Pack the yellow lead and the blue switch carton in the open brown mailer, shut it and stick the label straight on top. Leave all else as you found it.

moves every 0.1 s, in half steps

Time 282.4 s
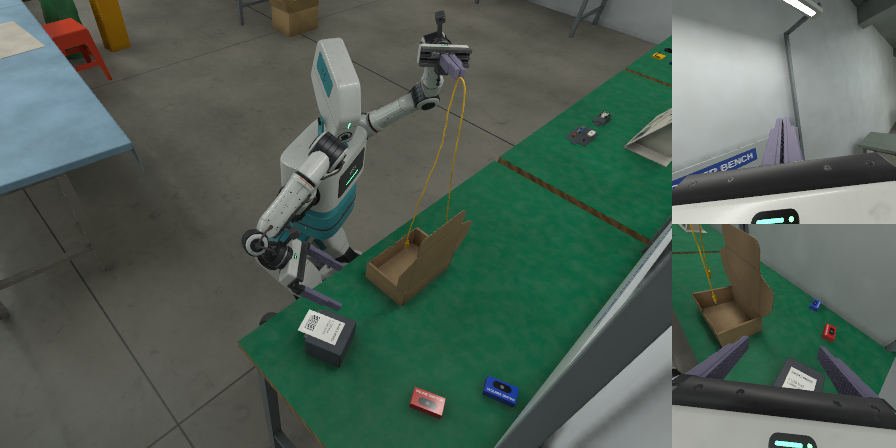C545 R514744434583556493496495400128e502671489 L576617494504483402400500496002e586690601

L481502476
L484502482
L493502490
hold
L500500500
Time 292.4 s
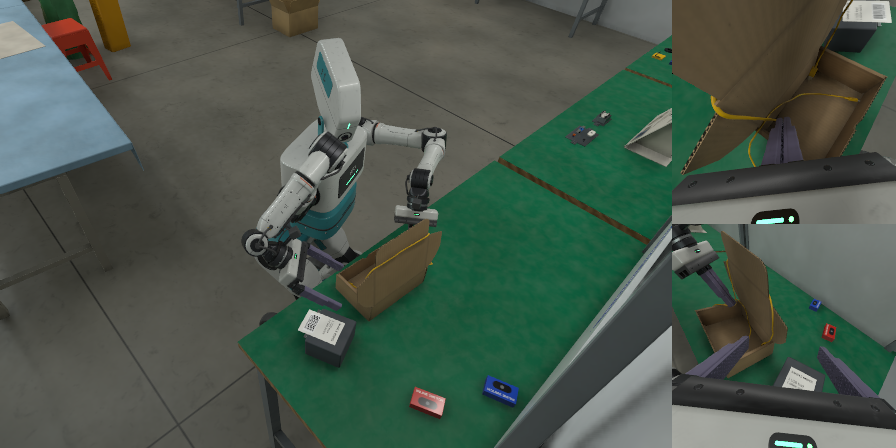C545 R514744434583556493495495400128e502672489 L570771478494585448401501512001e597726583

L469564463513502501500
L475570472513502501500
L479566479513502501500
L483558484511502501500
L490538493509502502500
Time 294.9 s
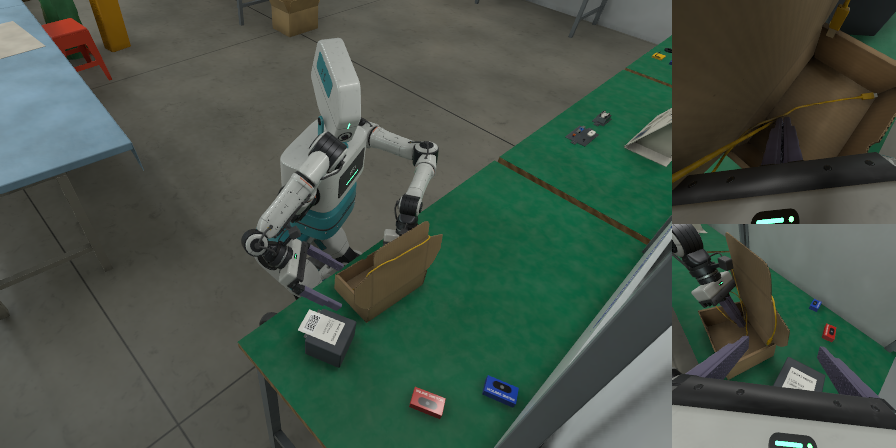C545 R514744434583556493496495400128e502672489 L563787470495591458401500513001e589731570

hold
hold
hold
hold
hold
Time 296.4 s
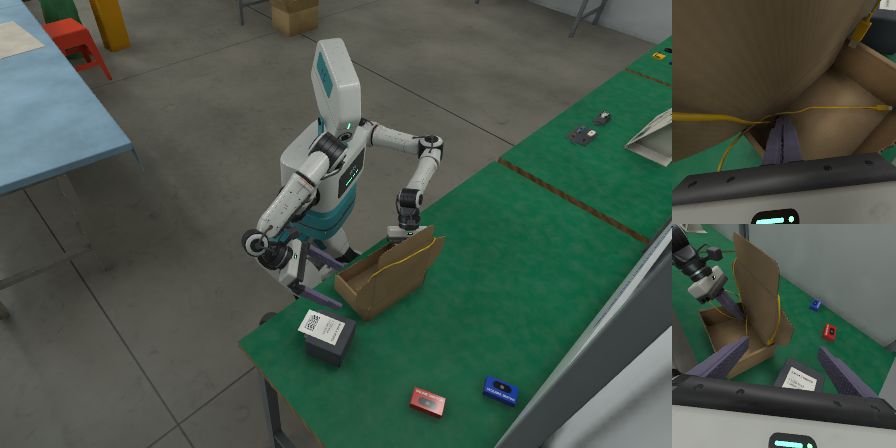C545 R514744434583556493496495400128e502672489 L571783472504584446400500493001e595730579

L549488526489482499500e523492545
L548496530496490499500e521494544
L544500531e518496541
L543502534500498500500e518504541
L543502534500496500500e515504539
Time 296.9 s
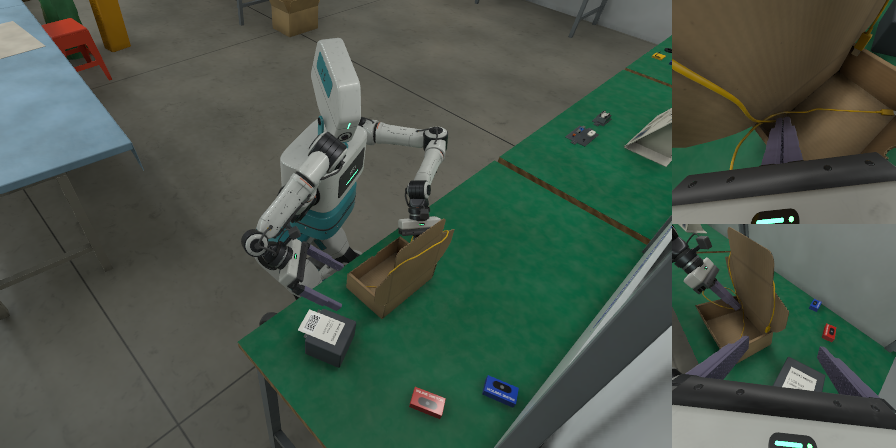C545 R514744434583556493496495400128e502671489 L582782479509581442401500484001e601729591

L543500534
L543500534502498499500
L542498532
L538494531500498500500
L525480528496498501500
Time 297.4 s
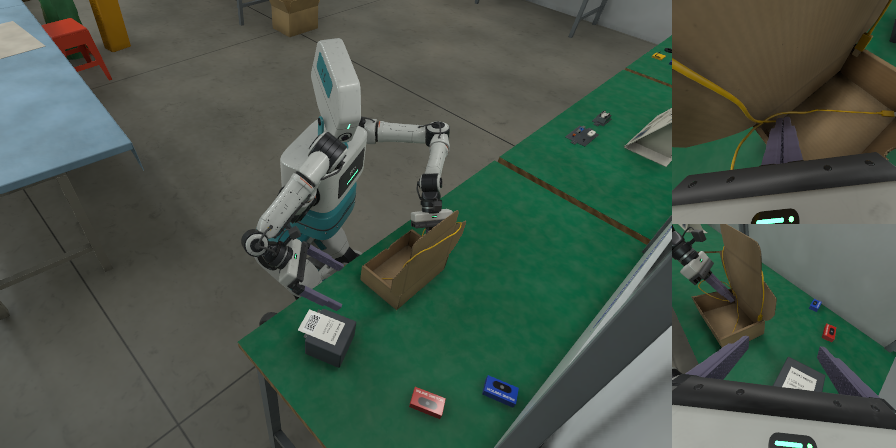C545 R514744434583556493496495400128e502672489 L595781489511581442402500481001e604730602

L509462524494498500500
L491440519491498498500
L480424516489500497500
L475412515486500496500
L475406513484502496500
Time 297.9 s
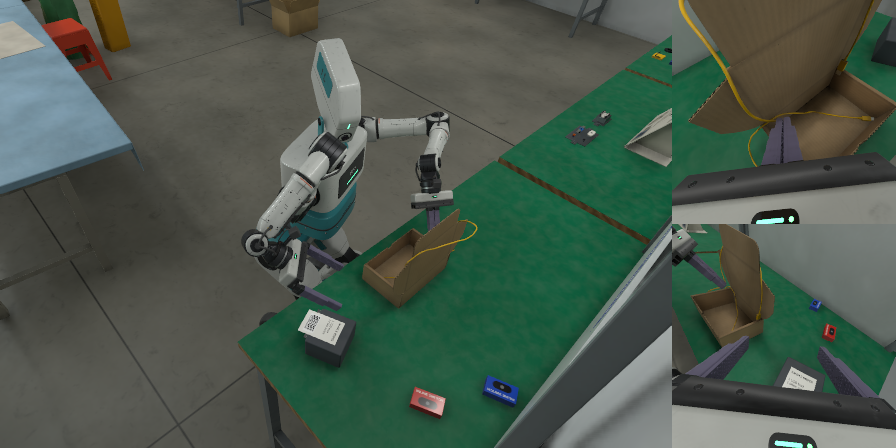C545 R514744434583556493496495400128e502672489 L593764495513574434402500480001e605724610

L479396512481504497500
L483390513479504498500e494470539
L485388515476504496500e492470540
L485386513474504495500e493478535
L484386511474504497500e492480531
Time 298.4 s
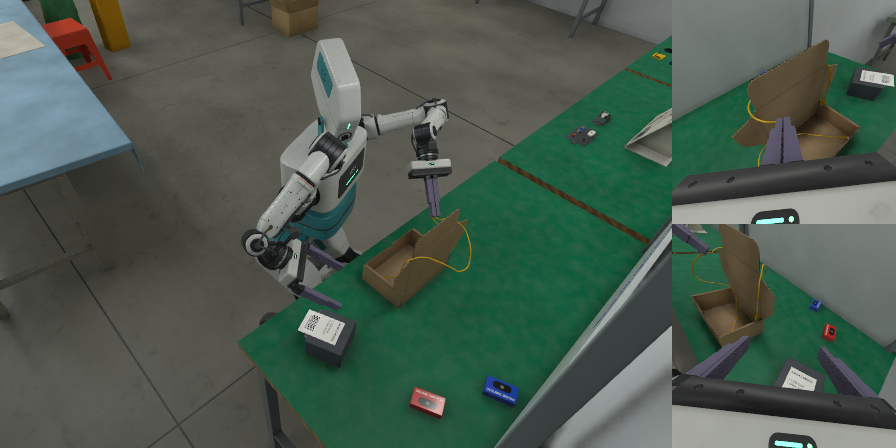C545 R514744434583556493496495400128e502671489 L588733499513558420401500484001e603717620

L484386509474504497500
L486386502474504495500
L486388496474504495500
L488402493476502496500
L490422493479502498500
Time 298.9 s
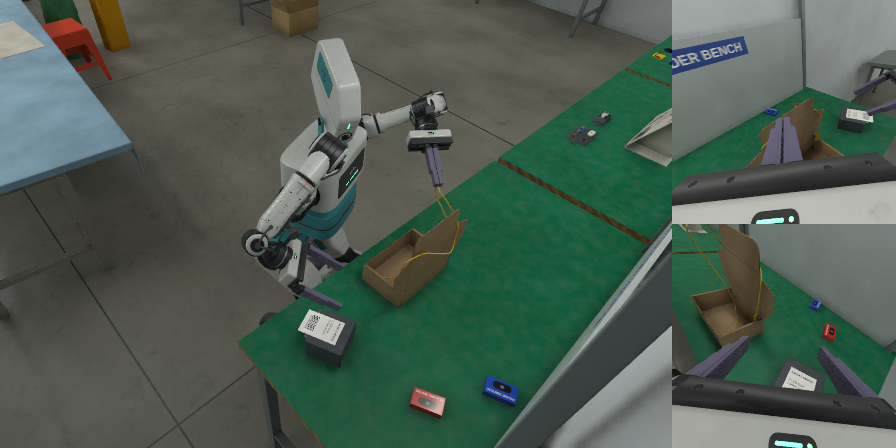C545 R514744434583556493496495400128e502672489 L584703499512537408401500487001e601712624

L494456493
L497486497496500499500
hold
L501502502498500501500
hold
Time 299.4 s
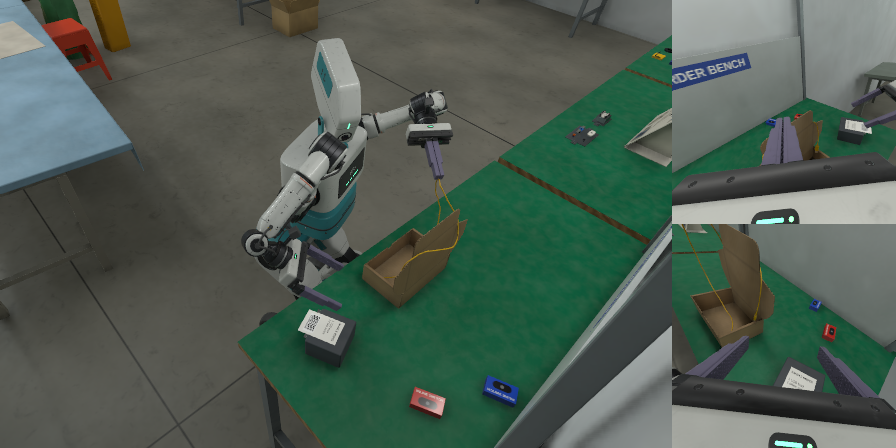C545 R514744434583556493496495400128e502672489 L583697498512531406401500487001e601711623

hold
hold
hold
hold
hold
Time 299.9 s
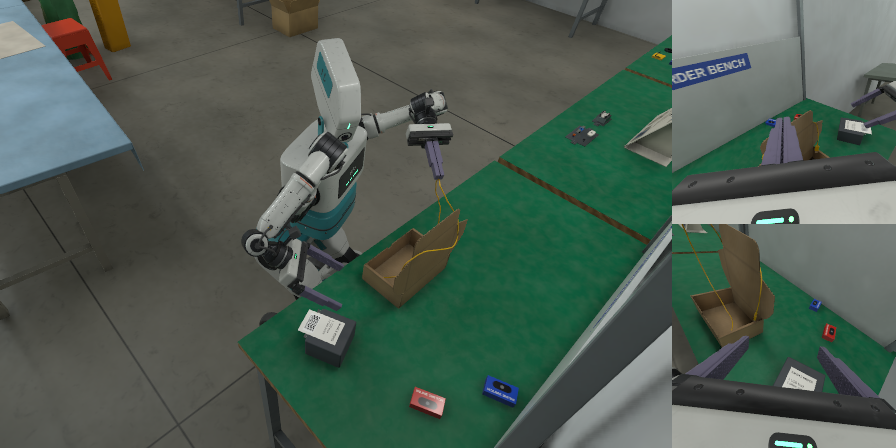C545 R514744434583556493496495400128e502672489 L583697499512531406401500487001e601711624

hold
hold
L493470491493500498500
L485438483485500498500
L477416477481502497500e488470479
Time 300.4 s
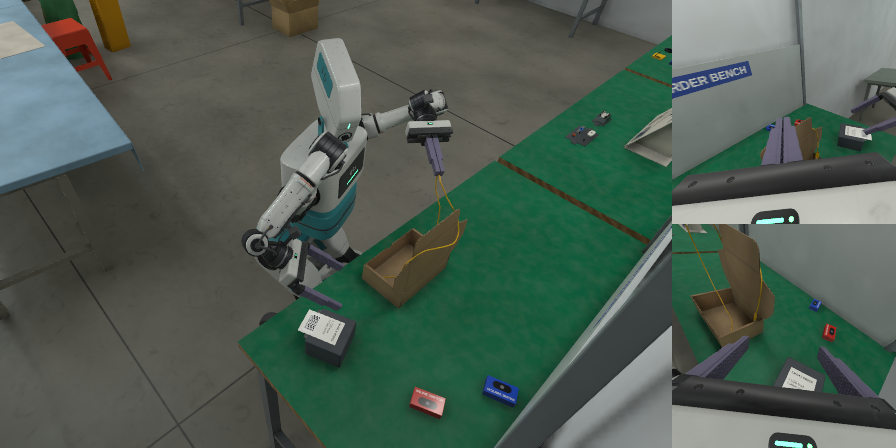C545 R514744434583556493496495400128e502672489 L581691497512526404401500488001e600710622

L475404472479502498500
L468408461481506499500
L460418453485512500500
L456428446489514499500
L453434443489516499500
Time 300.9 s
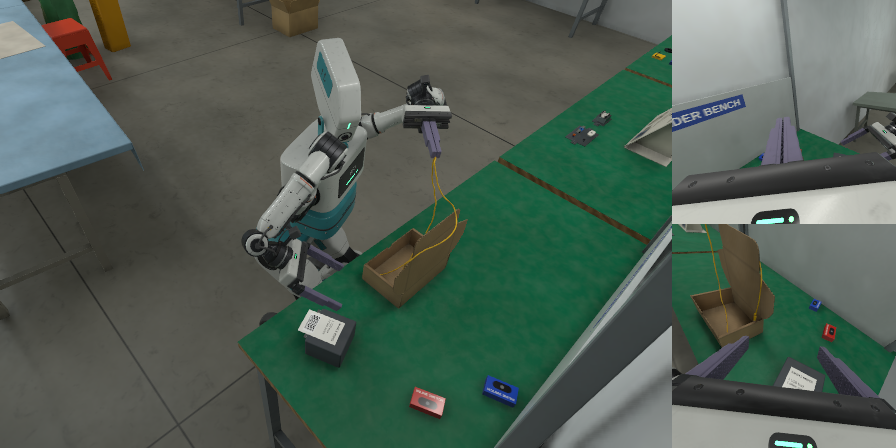C545 R514744434583556493495495400128e502671489 L572667485504511401400499496001e596702609

L453434443490518501500
L453434443492518500500
L453436443492516500500
L453436443490516501500
L457434452490514501500
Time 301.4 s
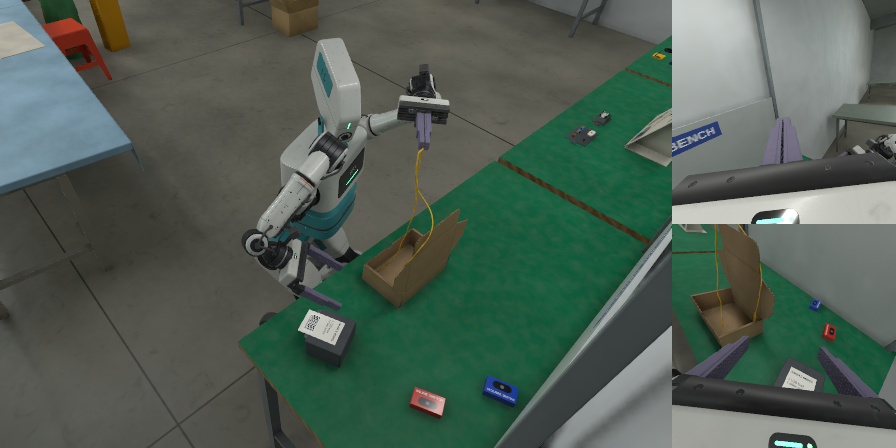C545 R514744434583556493495495400128e502671489 L558649469488504401401499512001e586697589

L463434465489512499500
L475430493485506500500
L486428518482500503500
L497426540482496503500
L502430549482494503500
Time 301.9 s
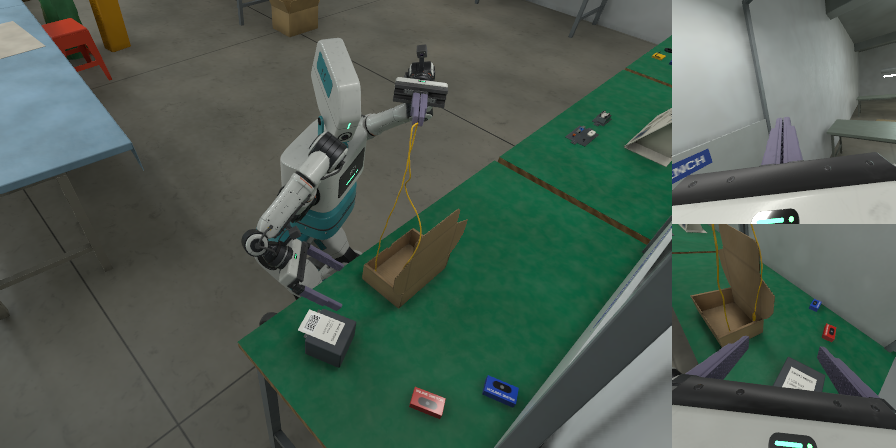C545 R514744434583556493496495400128e502671489 L552630469483491402401500517001e578691584

L507442548484492502500
L513456540490490501500
L519470532494490502500
L527482528498492501500
L528488525500492500500
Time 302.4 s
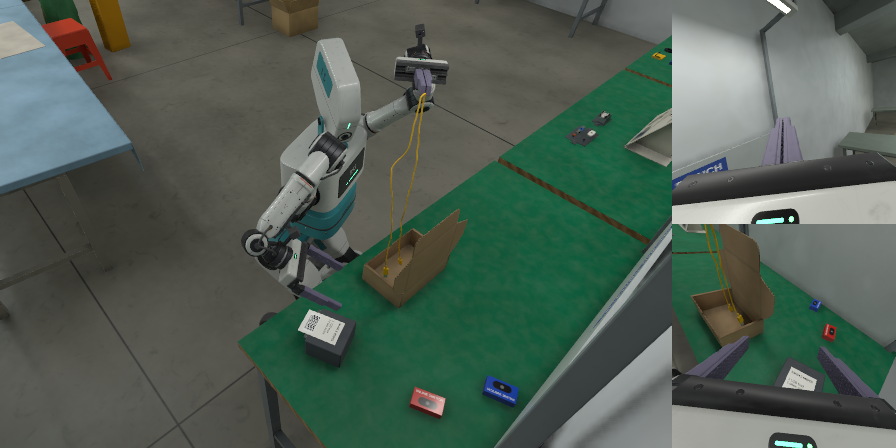C545 R514744434583556493496495400128e502671489 L556619480492483402400500509001e579688592

L528488525500490500500
L527490523500490500500
L529490523500490500500
L527490523500490500500
L525488524500490500500
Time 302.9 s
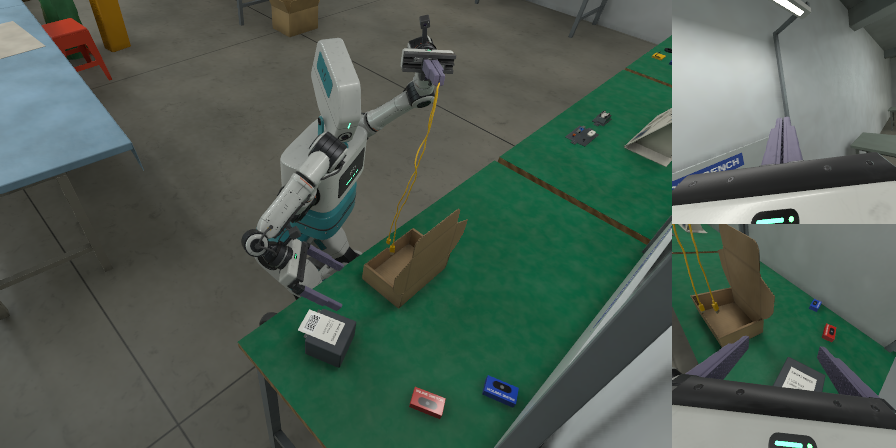C545 R514744434583556493496495400128e502671489 L564616487501483402400500499001e580686598

L522490521500492500500
L519492517500494500500
L511496509500496500500
hold
hold
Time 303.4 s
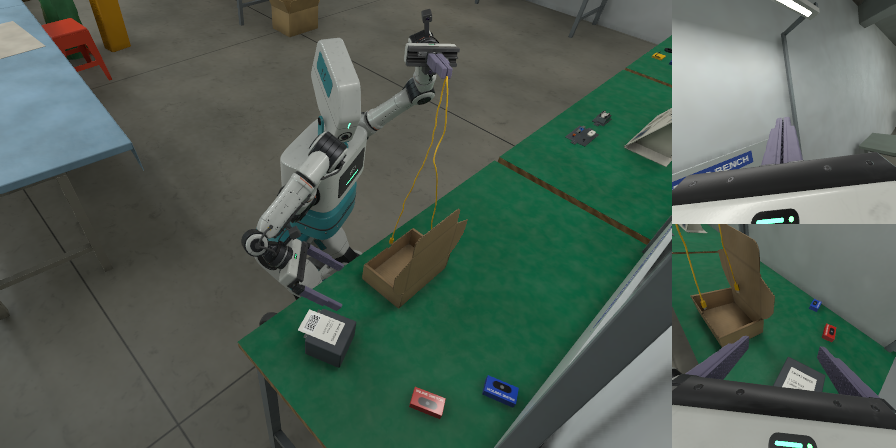C545 R514744434583556493496495400128e502671489 L568615490506483402400500494001e580685601

hold
L500500500
hold
hold
hold
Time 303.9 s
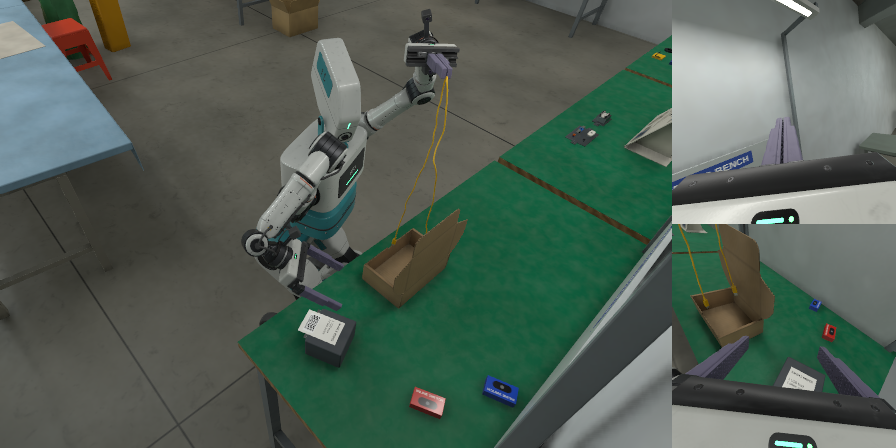C545 R514744434583556493496495400128e502671489 L568615490506483402400500494001e580685601

hold
hold
hold
hold
hold
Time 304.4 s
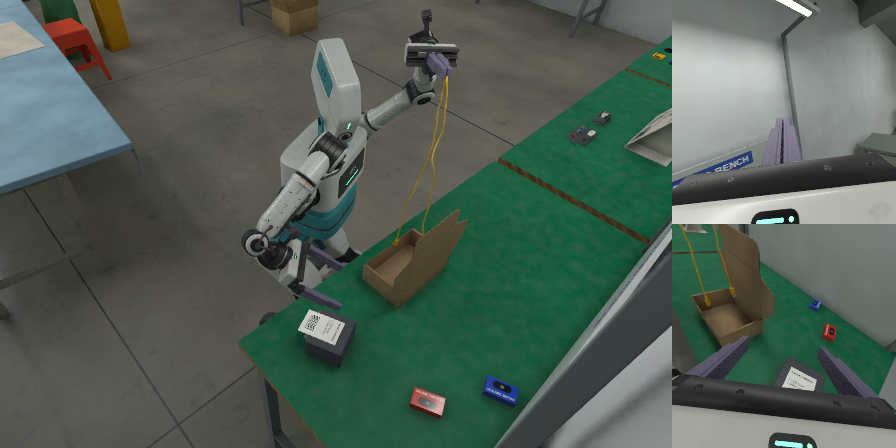C545 R514744434583556493496495400128e502671489 L568615490506483402400500494001e580685601

hold
hold
hold
hold
hold
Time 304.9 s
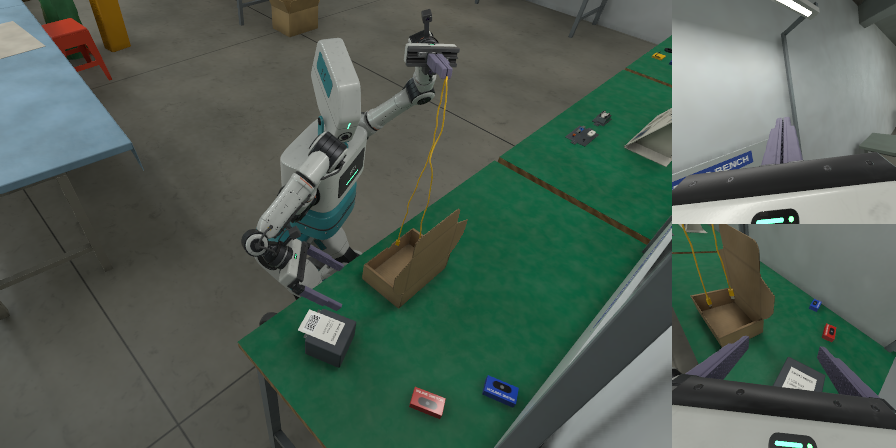C545 R514744434583556493496495400128e502671489 L568615490506483402400500494001e580685601

hold
hold
hold
hold
hold
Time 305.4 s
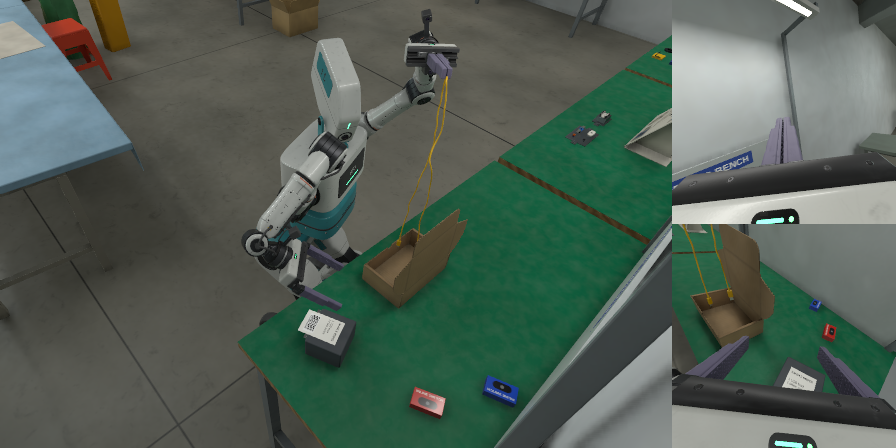C545 R514744434583556493496495400128e502671489 L568615490506483402400500494001e580685601

hold
hold
hold
hold
hold
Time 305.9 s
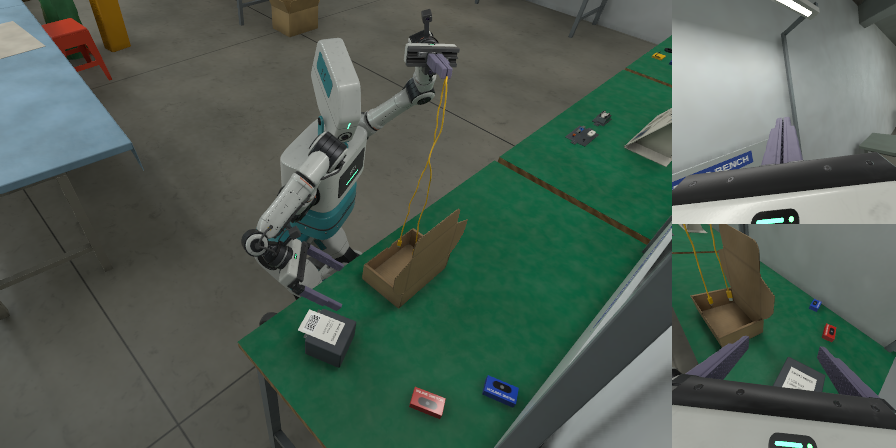C545 R514744434583556493496495400128e502671489 L568615490506483402400500494001e580685601

hold
hold
hold
hold
hold
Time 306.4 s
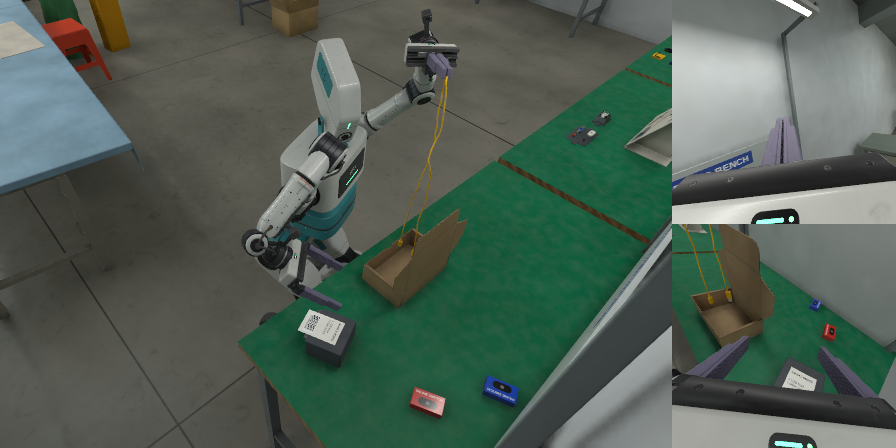C545 R514744434583556493496495400128e502671489 L568615490506483402400500494001e580685601

hold
hold
hold
L502516516500496500500
L503536534500492500500
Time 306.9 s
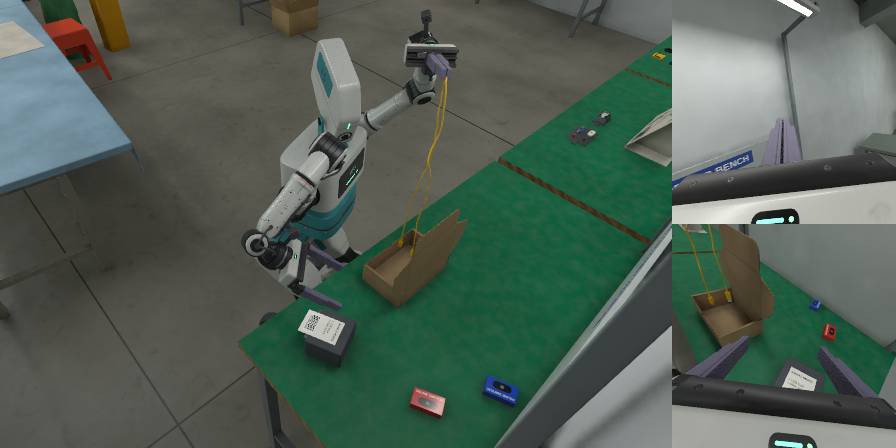C545 R514744434583556493496495400128e502671489 L568616491507483402400500493001e581685603

L508550550500488500500
L510560551502486501500
L518568534506490500500
L529574513511496501500
L542582488515502502500
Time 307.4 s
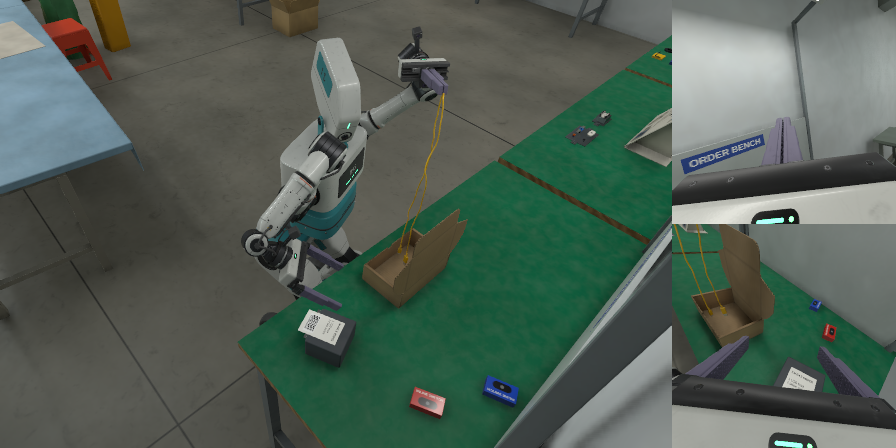C545 R514744434583556493496495400128e502671489 L572631501516485402401500484001e589692617

L550586471519508503500
L552586462522510504500
L544584458521510502500e520532484
L518578453515510502500e515526479
L490568449509510502500
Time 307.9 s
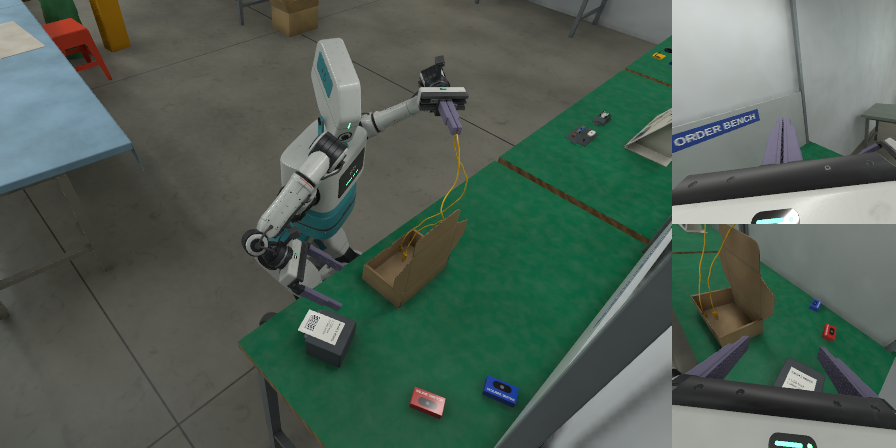C545 R514744434583556493496495400128e502672489 L584656491508503400400500492001e596701614

L457556444500508500500
L435548439496508499500
L423546441494508500500
L424550445494508500500
L434562456502506499500
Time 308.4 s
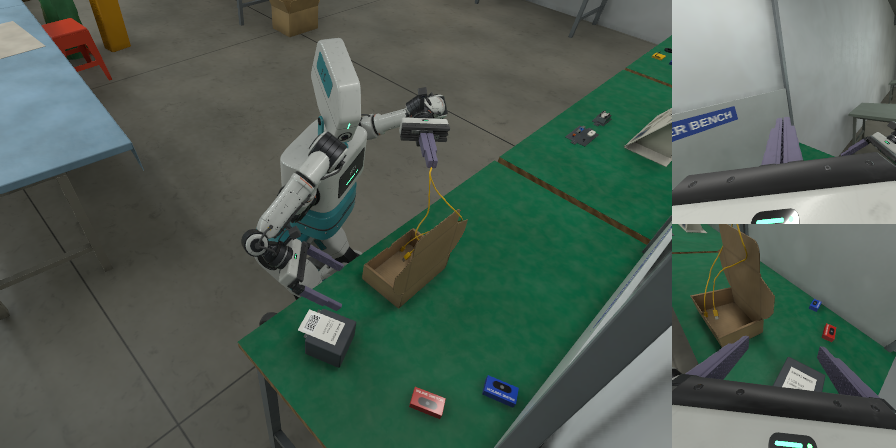C545 R514744434583556493496495400128e502672489 L567671475500501400400500500001e596705603

L447576473511502501500
L460592492521500500500e499502490
L473606508529500500500e499496502
L482612518531498500500e500498508
L487610520531500500500e504504507
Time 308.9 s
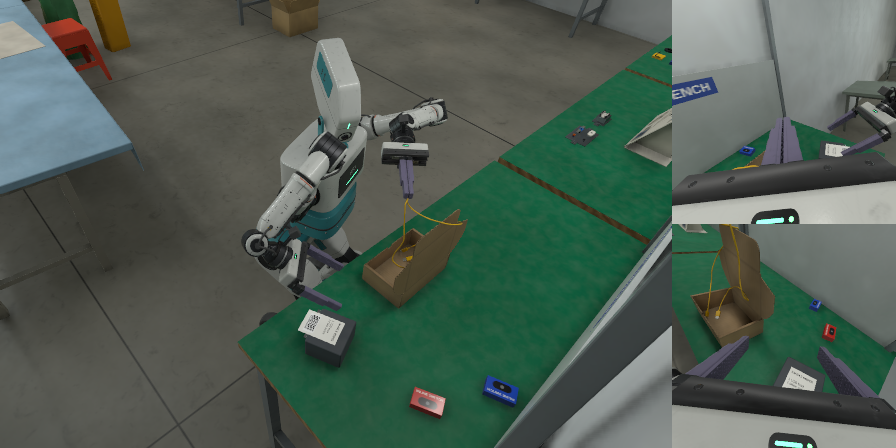C545 R514744434583556493496495400128e502672489 L557697474500520402400500500001e596706600

L505602526531506498500
L526592534528512496500
L547584543526518497500
L561574547524524495500
L567570547522526496500
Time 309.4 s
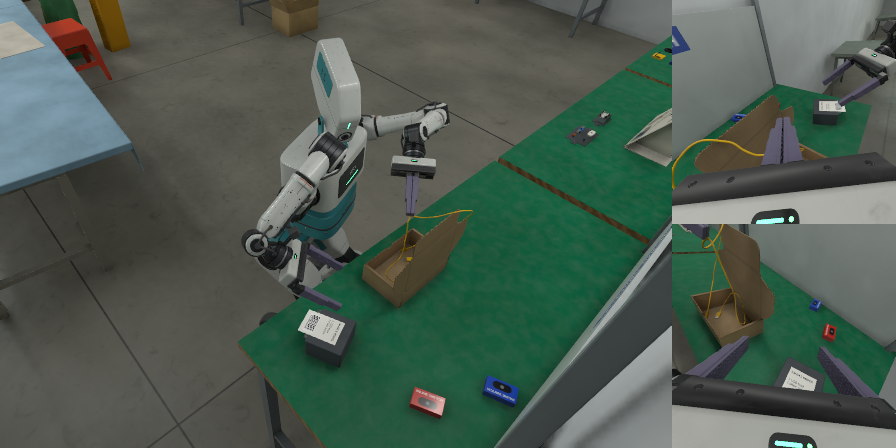C545 R514744434583556493496495400128e502671489 L566722484489544411401502513001e602716609

L567572547522526496500
L568572549521524494500
L568572549521524494500
L566574548521524494500
L558576542523522493500
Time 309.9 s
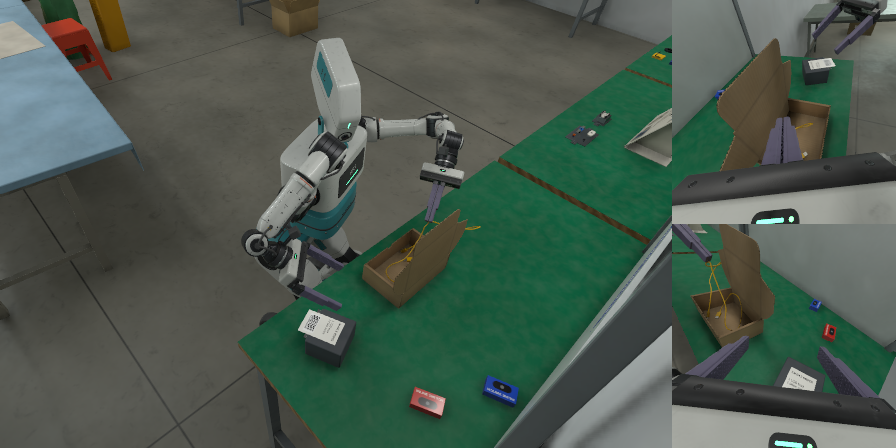C545 R514744434583556493496495400128e502671489 L585742497472561426407501536001e606731616

L533580530525514493500
L508588514526506490500
L485598500528500488500
L470602490529494486500
L462596484529490486500
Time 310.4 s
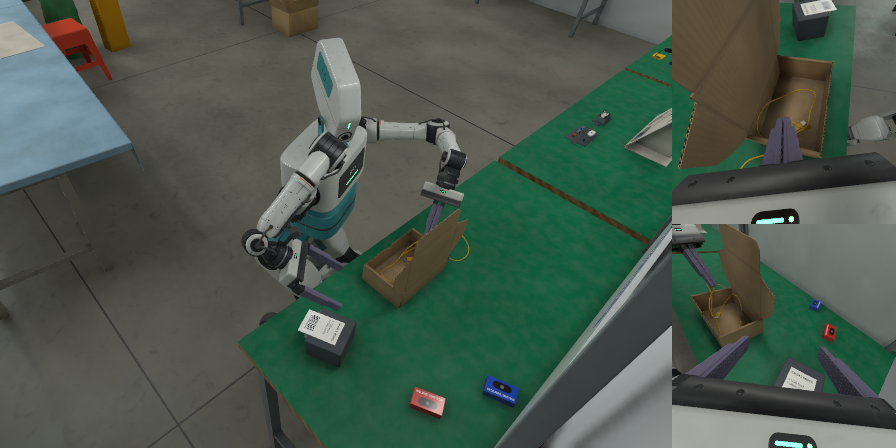C545 R514744434583556493496495400128e502671489 L586767500475580445409500541001e606733609

L463586479526486489500
L467572470523480492500
L469556463519474495500
L473540464513474496500
L481528468509480495500
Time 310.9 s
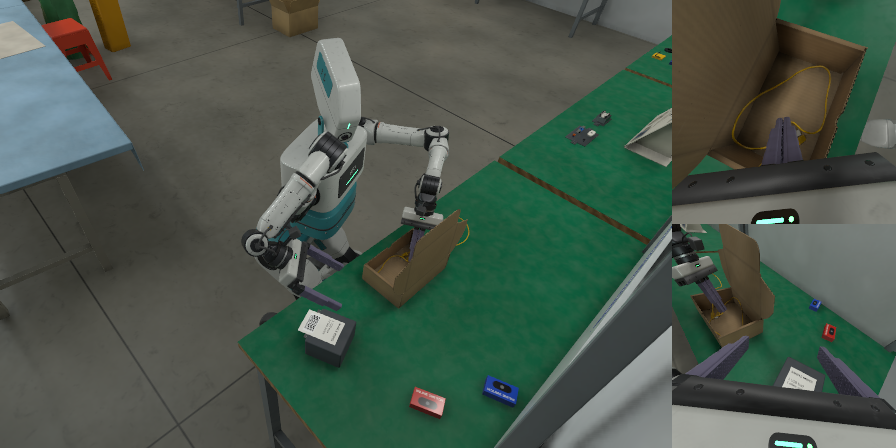C545 R514744434583556493495495400128e502671489 L576785492490591460403499523001e602730592

L491512482505488496500e486486471
L496502495e495492491
Le501498502
hold
hold
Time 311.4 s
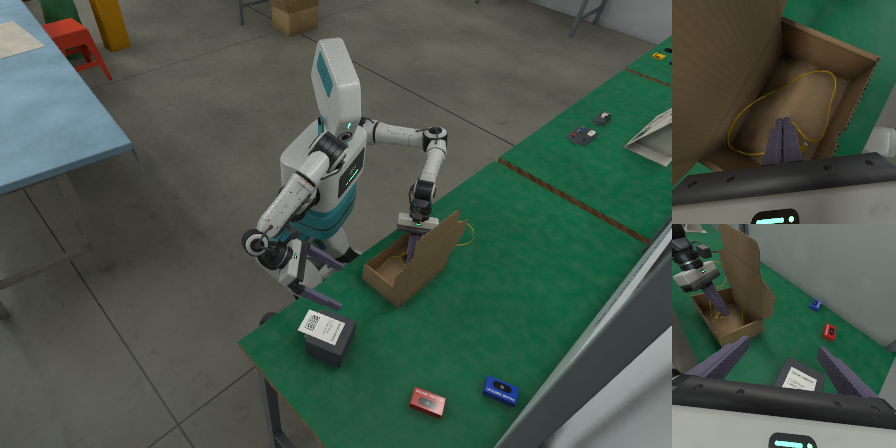C545 R514744434583556493496495400128e502671489 L575787490494592462402500517001e600728588

L500500500
hold
hold
hold
hold
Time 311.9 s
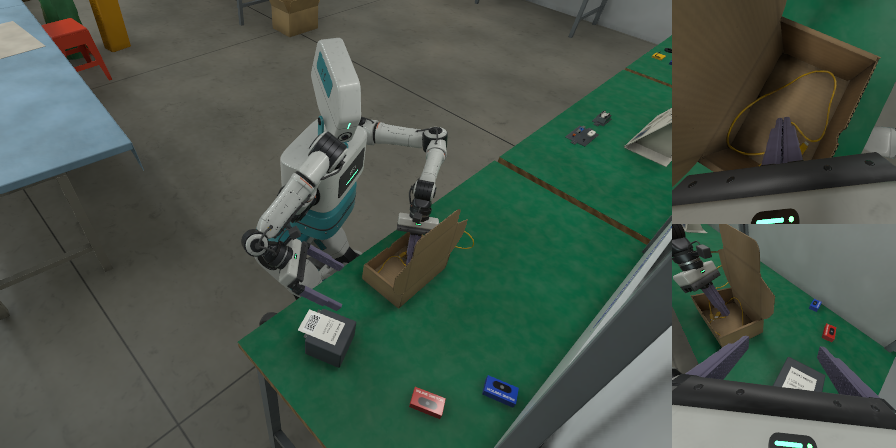C545 R514744434583556493496495400128e502671489 L575787490494592462402500518001e600728588

hold
hold
hold
hold
hold
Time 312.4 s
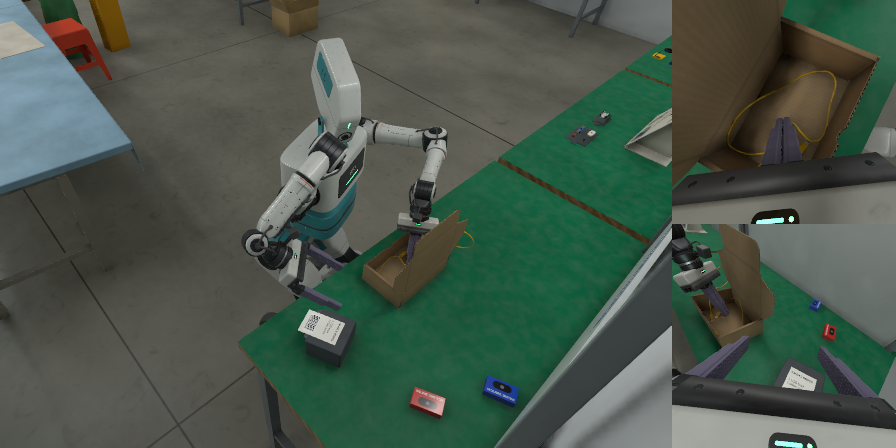C545 R514744434583556493496495400128e502671489 L575787490494592462402500518001e600728588

hold
hold
hold
hold
hold
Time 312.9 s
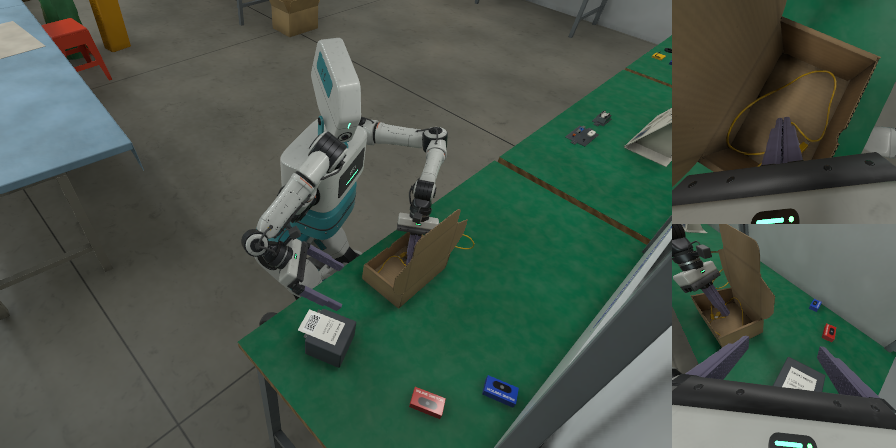C545 R514744434583556493496495400128e502671489 L575787490494592462402500518001e600728588

hold
hold
hold
hold
hold
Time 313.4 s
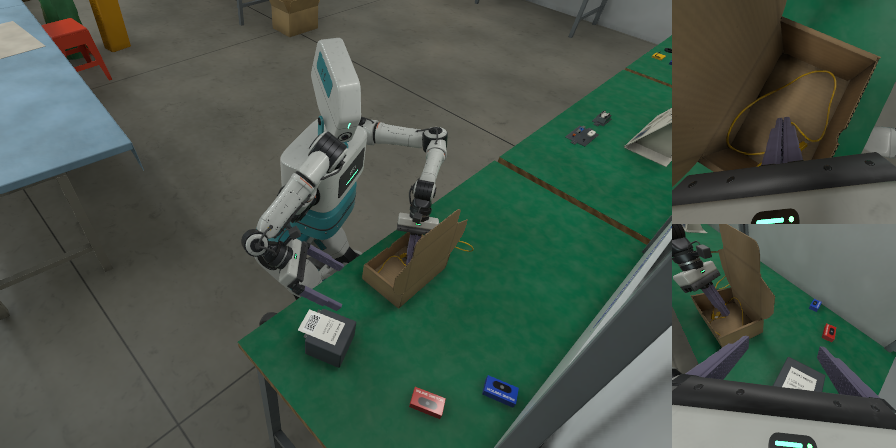C545 R514744434583556493496495400128e502671489 L575787490494592462402500518001e600728588

hold
hold
hold
hold
hold
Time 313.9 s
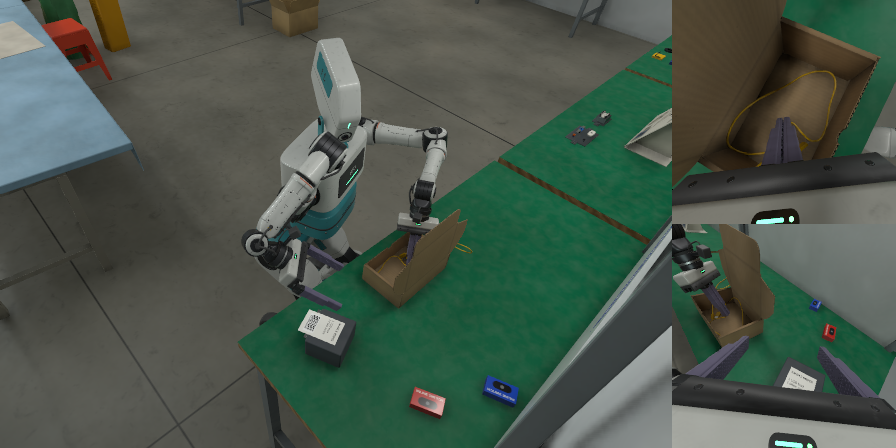C545 R514744434583556493496495400128e502671489 L575787490494592462402500518001e600728588

hold
hold
hold
hold
hold
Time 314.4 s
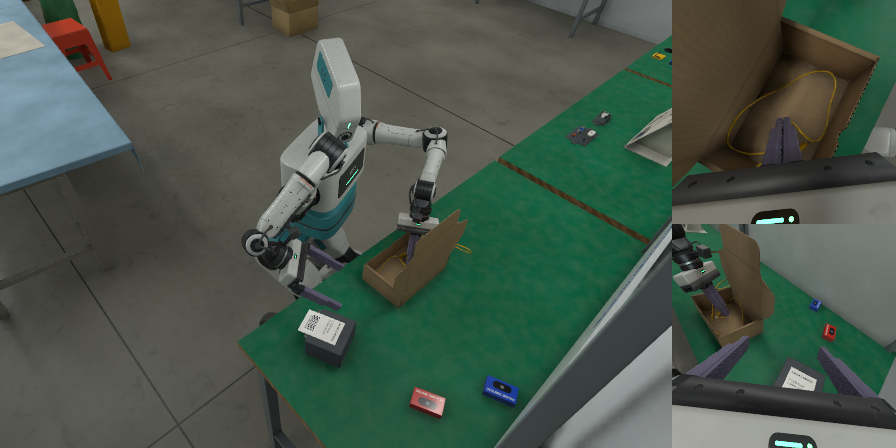C545 R514744434583556493496495400128e502671489 L575787490494592462402500518001e600728588

hold
hold
hold
hold
hold
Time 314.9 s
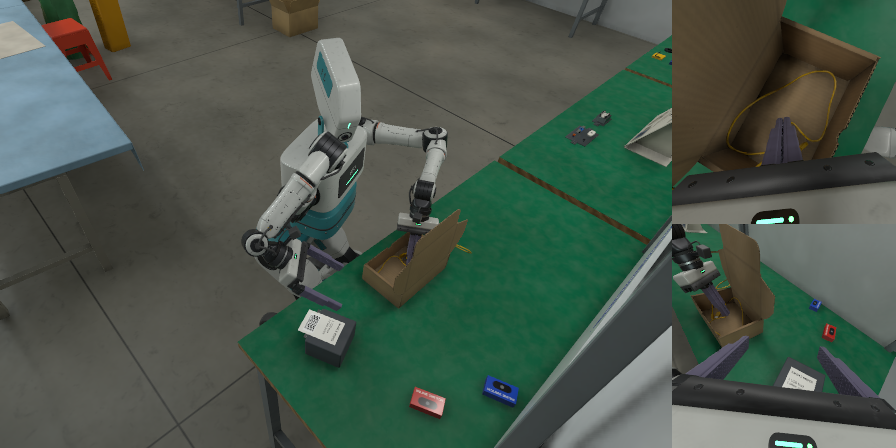C545 R514744434583556493496495400128e502671489 L575787490494592462402500518001e600728588

hold
hold
hold
hold
hold
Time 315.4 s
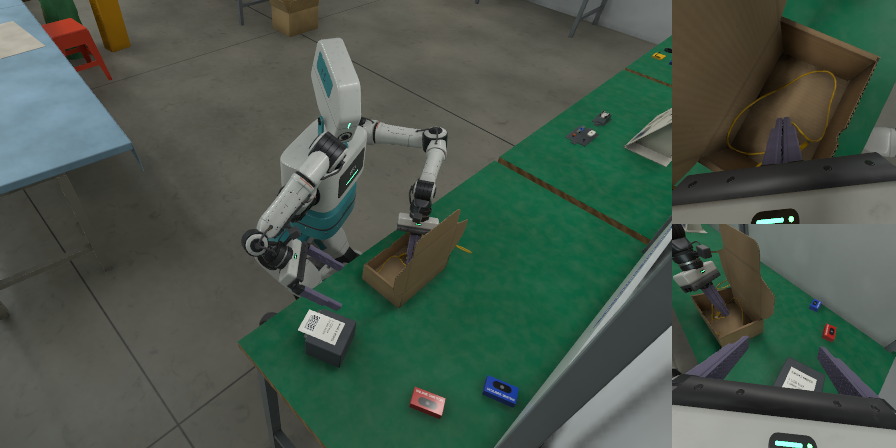C545 R514744434583556493496495400128e502671489 L575787490494592462402500518001e600728588

hold
hold
hold
hold
hold
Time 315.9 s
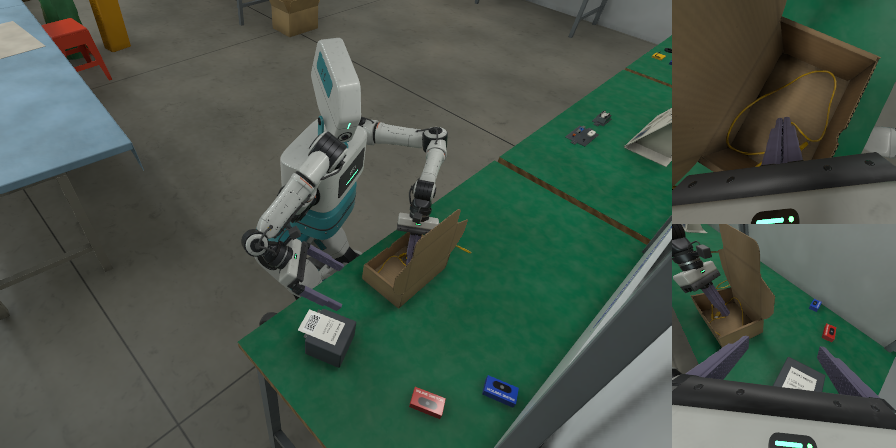C545 R514744434583556493496495400128e502671489 L575787490494592462402500518001e600728588

hold
hold
L487482485494498502500
L475462470488498501500
L463446458482498503500
